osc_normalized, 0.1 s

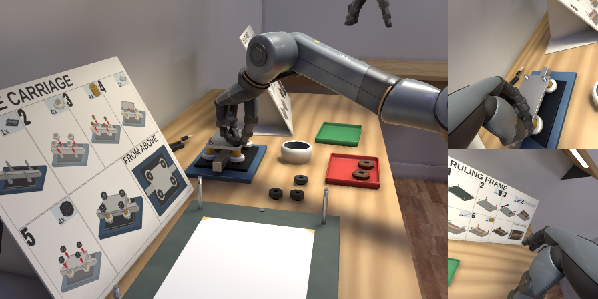R 527 -145 294, 0 0 -100, 100 0 0, 96, tips 17 -13 122, 29 106 123, 6 107 125, -18 107 121. L 533 413 81, 0 1 -100, -99 13 0, 18, tips 18 -31 122, 25 -64 124, 6 -66 124, -13 -41 61. Camera -95 1139 395, 64 -69 -34, -74 -68 0

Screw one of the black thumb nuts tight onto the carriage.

[0.000, 0.000, 0.000, 0.000, 0.000, 0.000, -1.00, 0.000, 0.000, 0.000, 0.000, 0.000, 0.000, 0.000, 0.000, 0.000, 0.000, 0.000, 0.000, 0.000, 0.000, 0.000, -0.001, -0.002, -0.086, 0.94, 0.000, 0.000, 0.000, 0.000, 0.000, 0.000, 0.000, 0.000, 0.000, 0.000, 0.000, 0.000]
